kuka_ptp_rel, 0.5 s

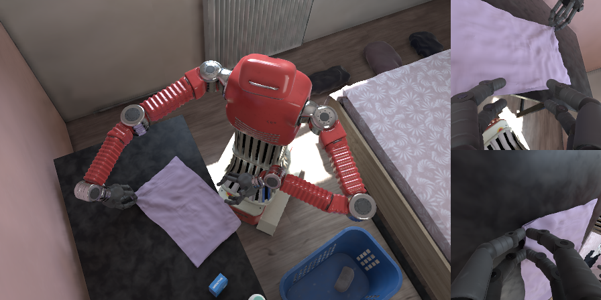R joints 95 36 -86 40 109 -109 -151, 605 -350 776, -40 34 -85, -82 28 50, 0, tips 18 -7 148, 18 7 148, -18 5 147, -18 -5 147. L joints 84 49 -88 140 -133 47 -10, 417 -6 815, 33 -71 -62, -48 -69 54, 60, tips 18 38 147, 18 -38 147, -18 -38 147, -18 38 147. Torso joints 269. Camera 992 244 2355, -43 -19 -88, -43 90 2

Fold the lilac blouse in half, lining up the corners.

R: PTP_REL {A1 -0.05, A2 -0.01, A3 -0.01, A4 -0.03, A5 0.00, A6 0.03, A7 -0.04}
L: PTP_REL {A1 9.52, A2 -18.87, A3 -2.95, A4 -5.70, A5 2.07, A6 12.20, A7 -7.08}
